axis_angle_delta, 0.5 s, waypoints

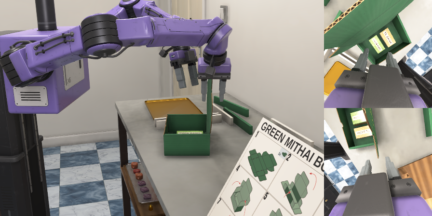R 600 -84 227, -4 30 -95, 100 6 -2, 43. L 510 142 217, 20 -19 -96, -66 -75 1, 53. Base. Camera 607 -1303 539, -13 95 -27, 99 13 -3

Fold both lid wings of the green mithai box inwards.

right position: 0.2 0.9 -0.1; rotation: 0.75 -0.63 0.21 0.2
left position: 4.3 11.4 2.2; rotation: -0.03 -0.01 -1.00 35.5; gripper: 4.7
base: 0.0 0.0 0.0
